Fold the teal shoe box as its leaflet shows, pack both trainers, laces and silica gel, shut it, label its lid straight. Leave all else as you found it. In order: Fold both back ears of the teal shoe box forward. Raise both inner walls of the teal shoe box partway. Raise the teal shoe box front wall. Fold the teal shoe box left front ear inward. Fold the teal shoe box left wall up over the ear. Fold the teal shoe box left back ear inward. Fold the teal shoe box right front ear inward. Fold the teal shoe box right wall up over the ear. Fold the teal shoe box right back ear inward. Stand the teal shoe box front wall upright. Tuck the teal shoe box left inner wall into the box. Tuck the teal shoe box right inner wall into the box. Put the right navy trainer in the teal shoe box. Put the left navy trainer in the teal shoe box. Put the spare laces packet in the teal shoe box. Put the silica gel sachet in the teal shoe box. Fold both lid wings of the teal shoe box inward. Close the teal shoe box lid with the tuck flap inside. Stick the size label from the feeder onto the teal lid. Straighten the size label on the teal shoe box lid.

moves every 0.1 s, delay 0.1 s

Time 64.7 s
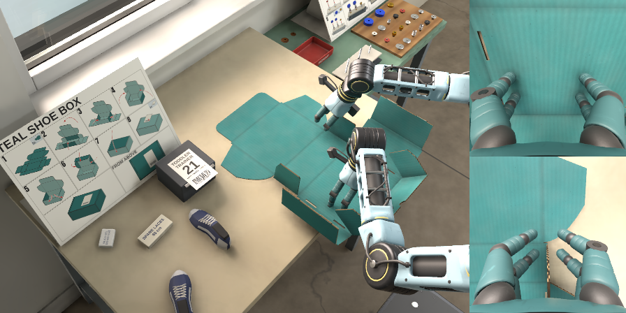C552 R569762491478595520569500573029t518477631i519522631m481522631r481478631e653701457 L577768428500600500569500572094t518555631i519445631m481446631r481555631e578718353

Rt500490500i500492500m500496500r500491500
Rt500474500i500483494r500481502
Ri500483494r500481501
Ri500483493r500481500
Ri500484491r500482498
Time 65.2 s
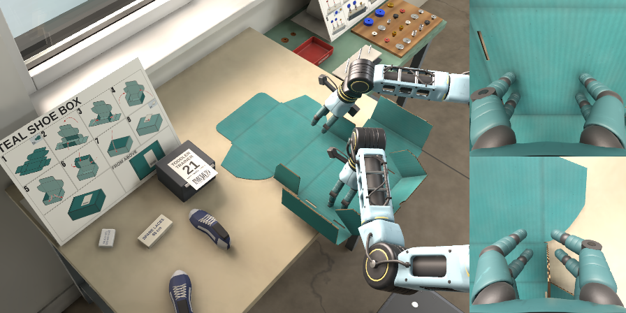C552 R569762490479596520569500573037t518457632i519510627m481519631r481464632e653701457 L577768428500600500569500572094t518555631i519445631m481446631r481555631e578718352

Ri500485491r500485499
Ri500486490r500489499
Ri500488489r500492499
Ri500491490r500492499
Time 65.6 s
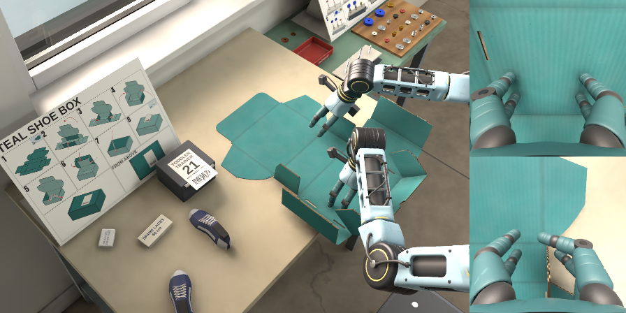C552 R569762490479596520569500573024t518452631i519492618m481518631r481446631e653701457 L577768428500600500569500572094t518555631i519445631m481446631r481555631e578718352

Ri500494492
Ri500496493r500494500
Ri500497493r500494499
Ri500498493r500494499
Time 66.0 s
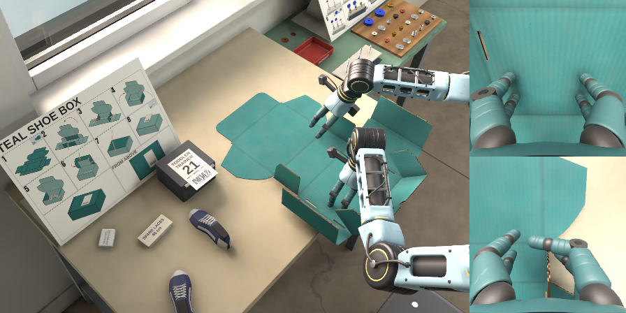C552 R569762490479596520569500573015t518452631i519483608m481518631r481439630e653701457 L577768428500600500569500572094t518555631i519445631m481446631r481555631e578718352

Ri500498494r500494499
Ri500499494r500494499
Ri500499493r500494498
R499501501i500499495r500493498
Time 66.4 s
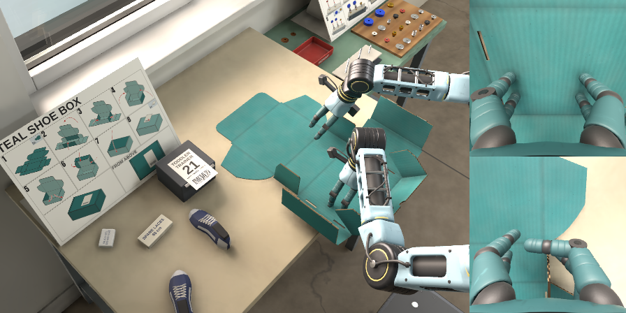C552 R569762490479596520569500573013t518452631i519481600m481518631r481431629e653701457 L577768428500600500569500572094t518555631i519445631m481446631r481555631e578718352

R499502502r500495498
Ri500500499
hold
hold
